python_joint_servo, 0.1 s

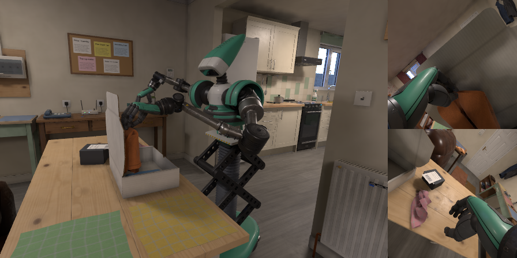R joints 2 99 25 133 82 -72 49, 432 -277 1041, -1 0 -100, 100 0 -1, 34, tips 15 22 125, 21 71 125, 4 71 125, -12 71 122, -27 73 110. L joints 51 51 -36 117 14 -60 52, 634 214 1041, 63 0 -78, -78 0 -63, 0, tips 15 -37 125, 22 -49 125, 8 -50 126, -12 -47 122, -27 -49 109. Torso joints 219. Base. Camera 780 1028 1205, -46 -86 -21, -88 47 3
right.servo_j([0.043, 1.723, 0.432, 2.324, 1.430, -1.264, 0.862])
right.gripper.move(0.034)
right.move_thumb(0.015, 0.022, 0.125)
right.move_index(0.021, 0.071, 0.125)
right.move_middle(0.004, 0.071, 0.125)
right.move_ring(-0.012, 0.071, 0.122)
right.move_little(-0.027, 0.073, 0.110)
left.servo_j([0.897, 0.891, -0.626, 2.041, 0.239, -1.046, 0.902])
left.gripper.move(0.000)
left.move_thumb(0.015, -0.037, 0.125)
left.move_index(0.022, -0.049, 0.125)
left.move_middle(0.008, -0.050, 0.126)
left.move_ring(-0.012, -0.047, 0.122)
left.move_little(-0.027, -0.049, 0.109)
torso.move(0.219)
base.move(0.000, 0.000, 0.000)

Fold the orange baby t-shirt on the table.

right.servo_j([0.045, 1.721, 0.433, 2.324, 1.431, -1.267, 0.861])
right.gripper.move(0.033)
right.move_thumb(0.015, 0.022, 0.124)
right.move_index(0.021, 0.072, 0.125)
right.move_little(-0.027, 0.074, 0.110)
left.servo_j([0.881, 0.898, -0.633, 2.044, 0.209, -1.026, 0.925])
left.move_thumb(0.021, -0.076, 0.104)
left.move_index(0.019, -0.028, 0.115)
left.move_middle(0.005, -0.039, 0.120)
left.move_ring(-0.012, -0.048, 0.122)
left.move_little(-0.027, -0.050, 0.109)
